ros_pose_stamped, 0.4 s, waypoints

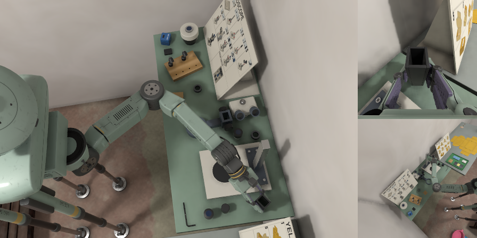R 857 -227 70, 46 -67 -57, -82 -57 0, 34. Base. Camera 647 -413 1295, -4 43 -90, 99 -12 -10
pose: {position: {x: 0.8566, y: -0.2269, z: 0.0703}, orientation: {x: 0.785, y: -0.414, z: 0.408, w: 0.214}}
gripper: {position: 0.0337}
base: {forward: 0.0000, left: 0.0000, turn_left: 0.000}

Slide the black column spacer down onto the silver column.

pose: {position: {x: 0.8584, y: -0.2089, z: 0.2325}, orientation: {x: 0.764, y: -0.452, z: 0.397, w: 0.236}}
gripper: {position: 0.0227}
base: {forward: 0.0000, left: -0.0001, turn_left: 0.000}
